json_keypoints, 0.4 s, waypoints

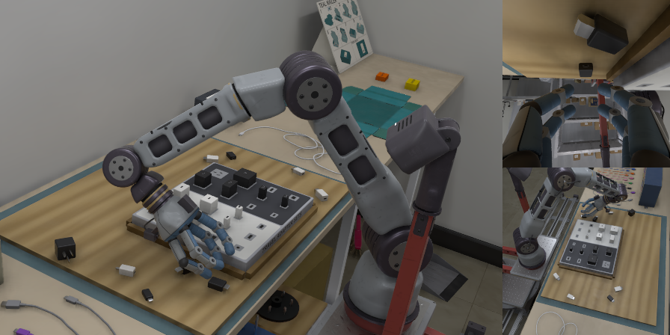R 585 321 74, -80 -12 -59, 14 -99 0, 34, tips 18 -25 147, 18 25 147, -18 26 147, -18 -25 147. Base. Camera 108 1214 789, 39 -81 -45, -87 -48 11
{"arm": {"points": [680.5, 335.2, 144.6, 580.7, 348.0, 73.8, 588.6, 294.2, 73.8], "thumb": [18.1, -25.2, 146.8], "index": [18.4, 25.2, 146.7], "middle": [-18.4, 25.6, 146.8], "ring": [-18.4, -25.3, 146.8]}, "base": [0.0, 0.0, 0.000]}

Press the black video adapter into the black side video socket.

{"arm": {"points": [678.9, 333.8, 126.6, 580.8, 342.4, 54.5, 587.0, 298.3, 54.5], "thumb": [18.1, -22.2, 145.8], "index": [18.4, 21.2, 145.7], "middle": [-18.4, 21.1, 145.8], "ring": [-18.4, -20.8, 145.9]}, "base": [0.0, 0.4, 0.000]}
